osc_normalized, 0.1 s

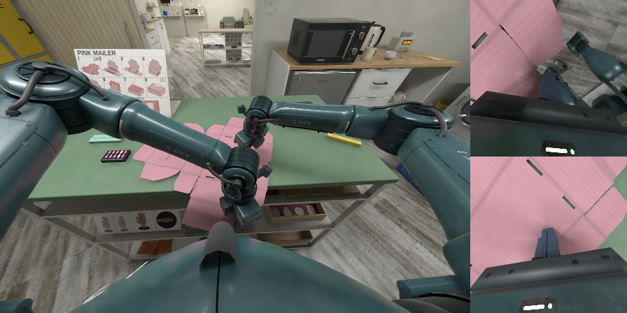R 551 -82 878, 31 9 -95, 58 -81 11, 0. L 293 -30 863, -1 1 -100, -92 -40 0, 0. Base. Head -4 45. Camera 109 -6 1289, 70 -5 -71, -7 -100 0

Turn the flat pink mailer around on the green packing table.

[0.000, 0.003, -0.001, 0.000, 0.000, 0.000, 0.91, -0.005, -0.021, -0.001, -0.001, -0.001, -0.012, 1.00, 0.000, 0.000, 0.000, 0.000, 0.000]
